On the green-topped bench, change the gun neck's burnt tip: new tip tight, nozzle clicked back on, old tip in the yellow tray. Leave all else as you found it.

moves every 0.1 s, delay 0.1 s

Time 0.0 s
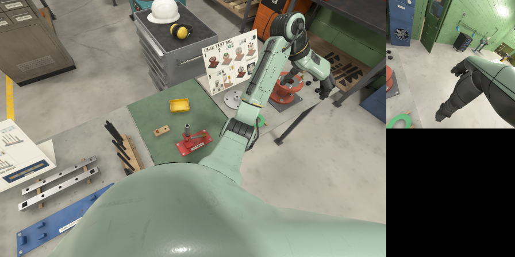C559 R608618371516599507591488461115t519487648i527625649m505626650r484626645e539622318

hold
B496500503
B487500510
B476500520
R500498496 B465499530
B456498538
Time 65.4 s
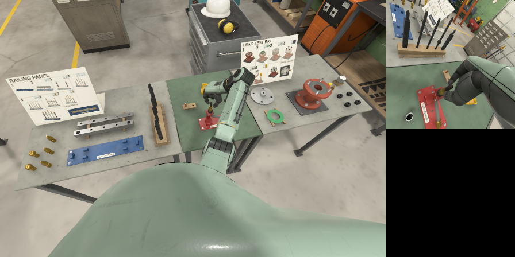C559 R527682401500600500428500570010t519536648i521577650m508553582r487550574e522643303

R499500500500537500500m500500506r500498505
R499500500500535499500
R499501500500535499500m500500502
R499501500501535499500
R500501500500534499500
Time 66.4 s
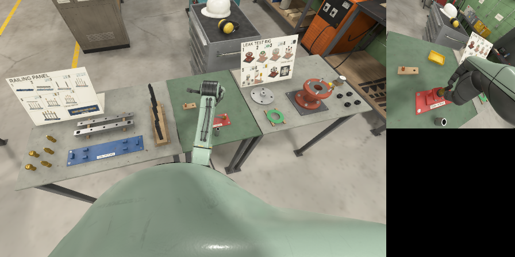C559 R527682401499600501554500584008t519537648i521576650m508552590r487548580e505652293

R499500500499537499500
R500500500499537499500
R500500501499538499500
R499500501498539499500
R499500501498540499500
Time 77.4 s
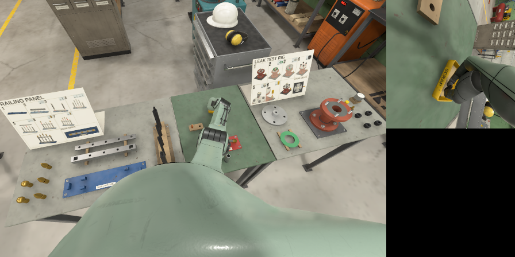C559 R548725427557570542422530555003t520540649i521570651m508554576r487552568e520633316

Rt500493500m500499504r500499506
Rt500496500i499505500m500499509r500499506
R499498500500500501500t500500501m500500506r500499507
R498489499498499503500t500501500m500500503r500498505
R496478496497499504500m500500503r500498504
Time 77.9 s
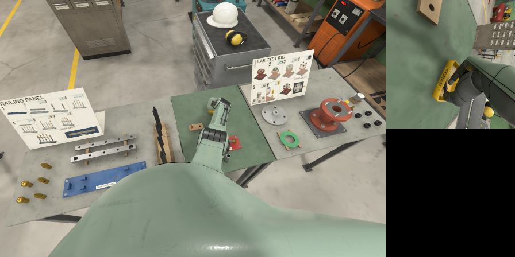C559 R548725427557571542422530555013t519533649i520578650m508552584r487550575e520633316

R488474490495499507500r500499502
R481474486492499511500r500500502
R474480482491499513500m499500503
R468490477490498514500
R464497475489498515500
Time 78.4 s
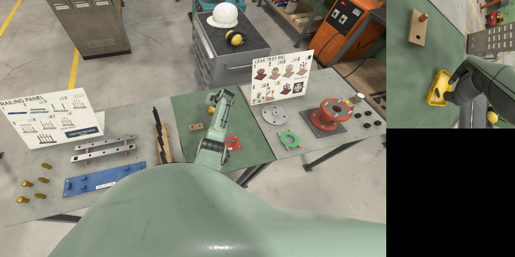C559 R537712419541585533416521549011t519534649i520578651m508552588r487548580e518642307

R463498475488498515500m500500501
R463498474488498516500
R463499474489498516500
R463499475489498516500
R463499475488498516500
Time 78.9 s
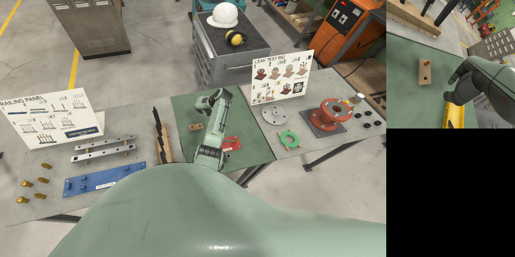C559 R516712404514598516410506543011t519534649i520578651m508552589r487548580e516644304

R469499478490498513500
R476500483492498510500
R486500490495499507500
hold
hold
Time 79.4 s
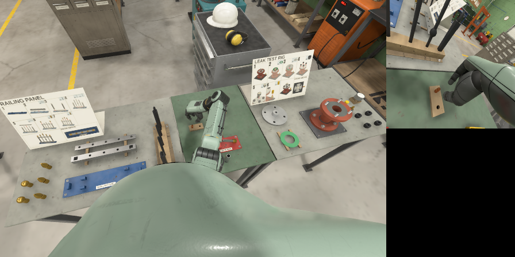C559 R503711395496600502409495540011t519534649i520578651m508552589r487548580e515645303

hold
R498506497500501500500t500501500
R496512493500502500500
R496517492
R497519493500501500500
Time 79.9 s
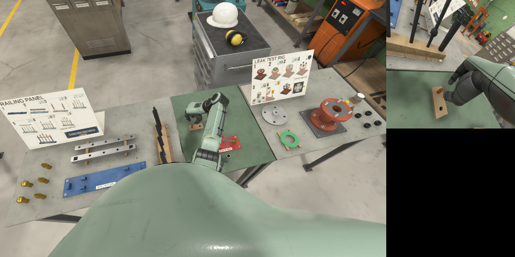C559 R502715393495600502409495542011t520535648i520578651m508552589r487548580e514647301

R498518496
R499515499
R500511500
R500507500
R500503500
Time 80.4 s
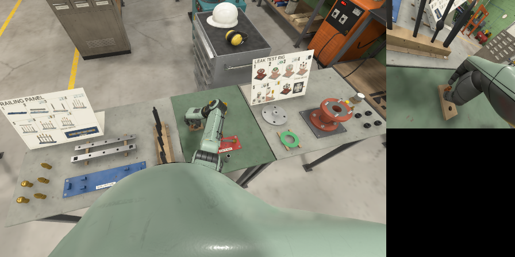C559 R501723391495600502410495543010t520535648i520578651m508552589r487548580e514647301

hold
hold
Rt500501500i501497499
Rt500504500i501493500
Ri501494500
Rt500504500i500495500
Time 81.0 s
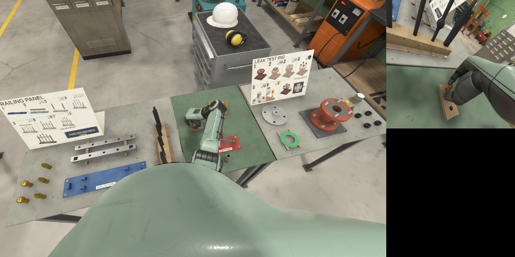C559 R501724391495600502410495543006t520538649i521574650m508552589r487548580e514646301

Rt500504500i501494500
Rt500504500
Rt500504500i501494500
Rt500504499i500495498r500500499
Rt500509497i501490496m500500497r500500496
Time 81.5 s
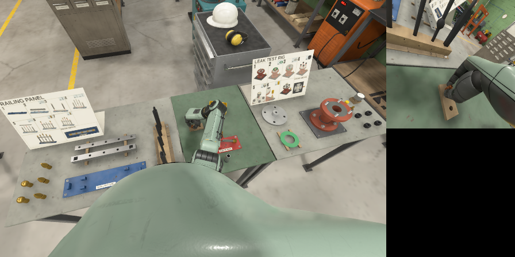C559 R501724391495600502410495543000t520541649i522569651m508552589r487548580e514646301

Rt501514495i502486494m500500496
Rm500500496r500500496
Rt502514495i503486495m500500496r500500497
Rt502514496m500500496r500500497
Ri502486495m500500496r500500497
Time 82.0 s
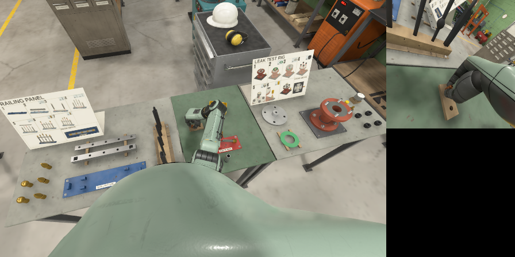C559 R501724391495600502410495543000t520542648i522567650m508552584r487549575e514646301

Rm500500496r500501497
R500498500
R500490500m500500497r500501497
R500482500
R500478500m500501497r500501498
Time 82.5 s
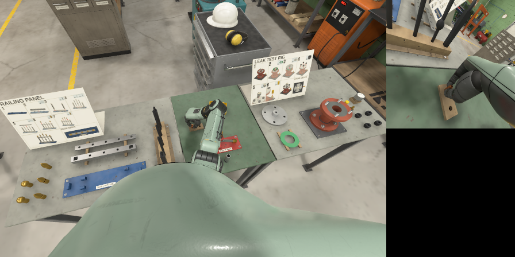C559 R501722391495600502410495543000t520542648i522567650m508552579r487550570e514647300

R500479500
R500487500m500501498r499502499
R500496500
hold
hold
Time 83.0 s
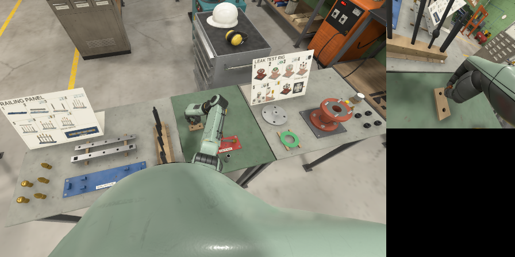C559 R501714391495600502410495543000t520542648i522568650m508554575r486552568e513648299

hold
B493500500
B481500500
B469500500
B459500500
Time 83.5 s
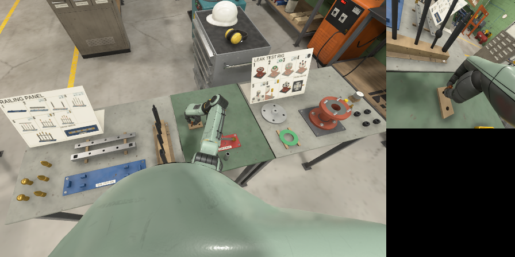C559 R501714390495600501410495543000t520542648i522568650m508554575r486552568e514648297

B452500500
B448500500
B448500500
B452500500
B459500500
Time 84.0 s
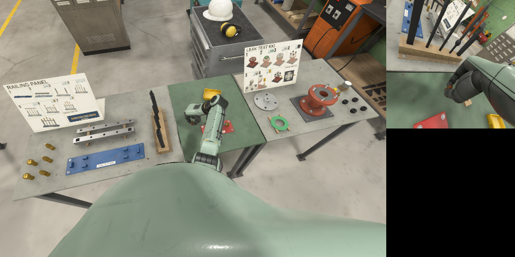C559 R501714392495600502410495543000t520542648i522568650m508554575r486552568e513648299

B468500500
B480500500
B492500500
hold
hold
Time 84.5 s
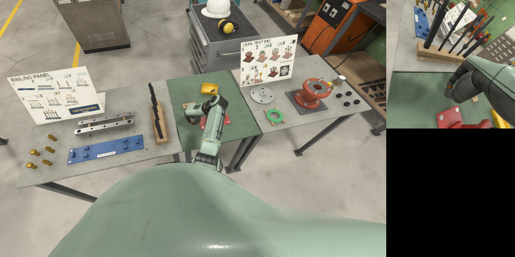C559 R501713392495600502410495543000t520542648i522568650m508554575r486552568e513648300

hold
hold
hold
hold
hold
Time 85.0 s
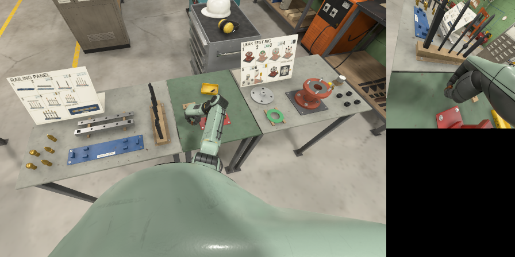C559 R501714392495600502410495543000t520542648i522568650m508554575r486552568e513648299

R504488502500499500500
R508474503500497500500
R512460505500496500500
R515452507499495500500
R516449508499494500500
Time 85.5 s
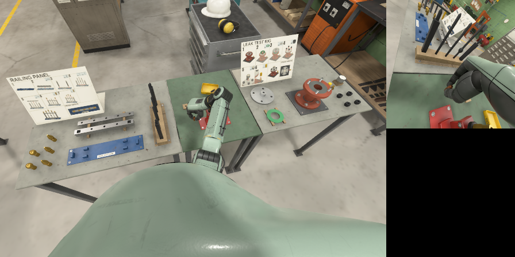C559 R505701393495600502408495538000t520542648i522568650m508554575r486552568e515646301

R517450508499494500500
R522452510499492500500
R526458512499490501500
R529474513499490501500
R529490513499490500500
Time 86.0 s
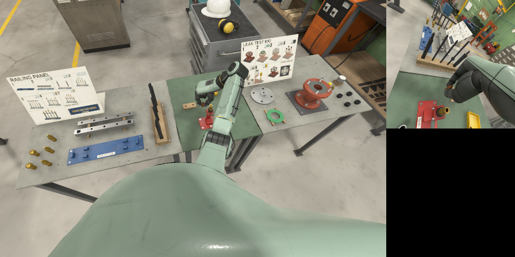C559 R517676398494600501403494524000t520542648i522568650m508554575r486552568e523635314

R526498512499491500500
R518501508500493500500
R510504504500496499500
hold
hold
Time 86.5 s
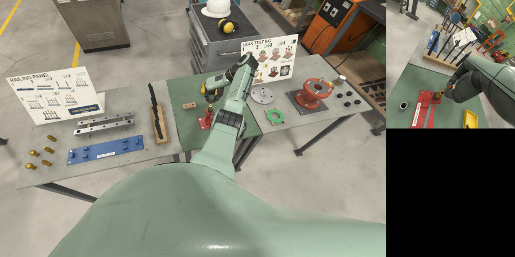C559 R527676403494600499401495511000t520542648i522567650m508554575r486552568e531618325

hold
hold
R500503500
R500507500
R500508500500500499500
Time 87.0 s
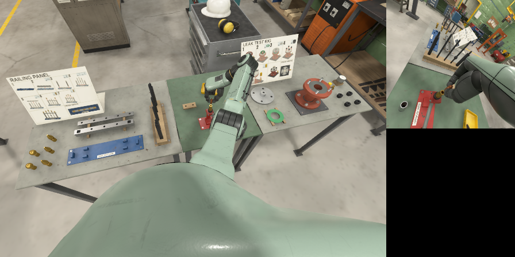C559 R527678403495600499401495511000t520542648i522567650m508554575r486552568e531619325

R500507500
R500506500
R500505499
R500503500
R500503500
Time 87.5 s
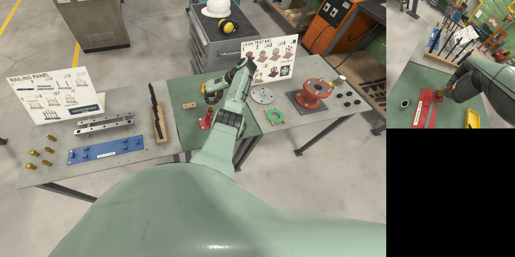C559 R527681403496600499401496512000t520542648i522567650m508554575r486552568e530619325

R500503500
R500503500
hold
hold
R500497500
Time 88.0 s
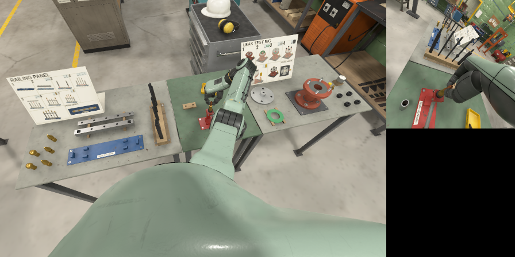C559 R527681403496600499401496511000t520542648i522567650m508554575r486552568e531618325

R500491500
R500486500
R500482500501500500500
R500486499
hold
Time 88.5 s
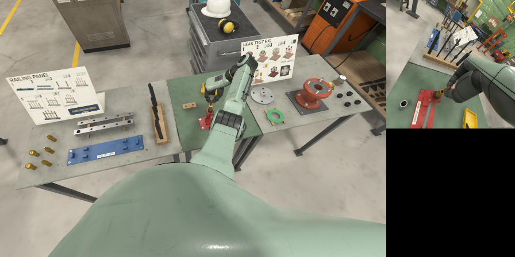C559 R527676403496600500401496512000t520542649i522567650m508554575r486552568e530619324

hold
hold
Rt503515495i502487495
hold
R499499499
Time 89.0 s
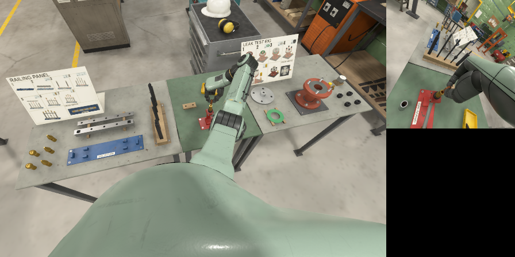C559 R527676403496600499401496512000t520542648i522568650m508554575r486552568e530620324

hold
hold
hold
R499501501497500497500
R499503501494500494500
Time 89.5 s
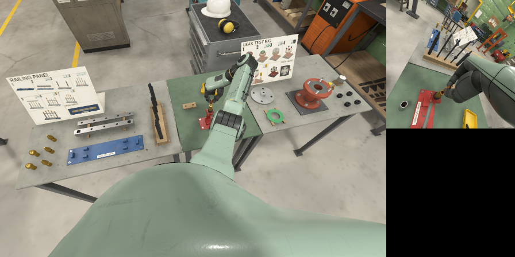C559 R527676403497600498401498512000t520542648i522568650m508554575r486552568e530619325

R498504502492501492500
R497505503491501490500
R498505503491500490500
R498505503492500491500
R499504501494501493500
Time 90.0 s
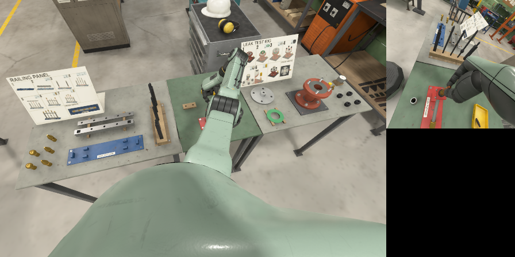C559 R527679403512598483402515511000t520542648i522568650m508554575r486552568e527609332

R499504500
R500505500499500499500
R501507499
R501508499
R501509499
